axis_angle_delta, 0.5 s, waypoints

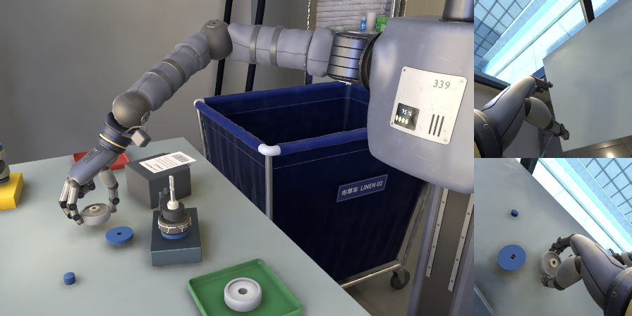R 636 -348 39, 0 0 -100, 100 2 0, 52, tips 15 11 124, 24 78 125, 6 79 125, -10 43 56, -22 42 51. L 466 363 229, 0 0 -100, -100 0 0, 96, tips 15 12 123, 21 -106 124, 4 -106 125, -13 -107 122, -28 -104 102. Base. Camera 764 430 465, -48 -79 -39, -85 52 -1

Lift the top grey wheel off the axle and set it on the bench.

right position: 0.1 0.0 -2.3; rotation: 0.68 -0.66 -0.33 0.1; gripper: 3.7; thumb: 0.1 1.6 -0.1; index: -0.1 -0.8 -0.1; middle: 0.0 -0.8 -0.1; ring: 0.0 0.0 0.0; little: 0.0 0.0 0.0
left position: 0.0 0.0 0.0
base: 0.0 0.0 0.0
